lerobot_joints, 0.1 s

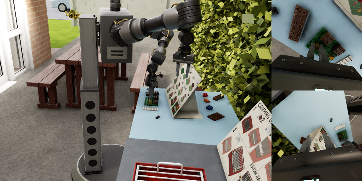R joints 122 46 -119 136 -71 11 116, 395 -300 318, 0 0 -100, -86 51 0, 41. L joints 75 0 -124 112 -64 -26 35, 309 58 35, 0 1 -100, 24 -97 -1, 15. Torso joints 788. Base. Camera -80 -1591 804, 15 90 -40, 99 -15 3
{"right_j1.pos": 122.1, "right_j2.pos": 46.1, "right_j3.pos": -119.5, "right_j4.pos": 135.5, "right_j5.pos": -70.7, "right_j6.pos": 11.2, "right_j7.pos": 116.0, "right_grip.pos": 37, "left_j1.pos": 75.1, "left_j2.pos": -0.5, "left_j3.pos": -124.0, "left_j4.pos": 112.0, "left_j5.pos": -63.8, "left_j6.pos": -25.8, "left_j7.pos": 34.9, "left_grip.pos": 13, "t1.pos": 788.5, "forward.pos": 0.0, "left.pos": 0.0, "turn_left.pos": 0.0}

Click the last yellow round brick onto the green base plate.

{"right_j1.pos": 122.0, "right_j2.pos": 46.1, "right_j3.pos": -119.5, "right_j4.pos": 135.5, "right_j5.pos": -70.7, "right_j6.pos": 11.2, "right_j7.pos": 116.0, "right_grip.pos": 37, "left_j1.pos": 75.0, "left_j2.pos": -0.4, "left_j3.pos": -124.0, "left_j4.pos": 111.9, "left_j5.pos": -63.7, "left_j6.pos": -25.9, "left_j7.pos": 34.8, "left_grip.pos": 0, "t1.pos": 788.5, "forward.pos": 0.0, "left.pos": 0.0, "turn_left.pos": 0.0}
